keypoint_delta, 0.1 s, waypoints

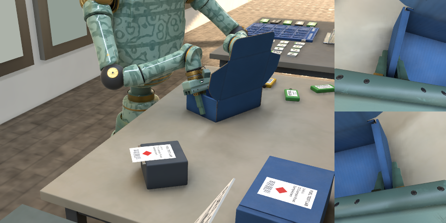R 136 564 1315, 25 92 -30, -78 0 -63, 9. L 321 561 1465, 25 91 -32, -77 -1 -64, 14. Base. Camera 589, 0 40 92, 100 0 0

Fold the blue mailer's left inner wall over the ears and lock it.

R498503501499498495507498500 L501497499508500509494499497 B500500500
